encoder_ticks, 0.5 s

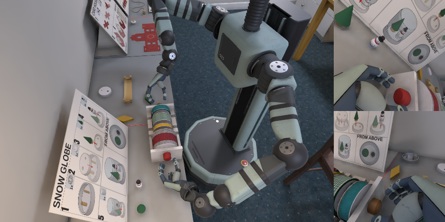R joints 109 37 64 131 38 35 25, 444 -9 82, 2 72 -69, 95 -22 -21, 44, tips 13 11 104, 18 68 105, 4 68 105, -11 66 102. L joints 84 67 64 73 0 -61 12, 512 293 64, -19 -98 6, -73 18 65, 45, tips 12 -10 104, 21 -66 105, 5 -68 105, -9 -35 51. Torso joints 654. Base. Camera 653 647 839, -23 -59 -77, -93 36 0
3287,2469,2774,3537,2475,2441,2328,44,13,11,104,18,68,105,4,68,105,-11,66,102,3002,2810,2774,2880,2044,1359,2180,45,12,-10,104,21,-66,105,5,-68,105,-9,-35,51,654,0,0,2048

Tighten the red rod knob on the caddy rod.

3378,2577,2778,3596,2512,2354,2326,45,13,11,104,18,68,105,4,68,105,-11,68,102,3041,2793,2768,2738,2062,1225,2199,45,13,-10,104,20,-67,105,5,-68,105,-8,-34,55,654,0,0,2048
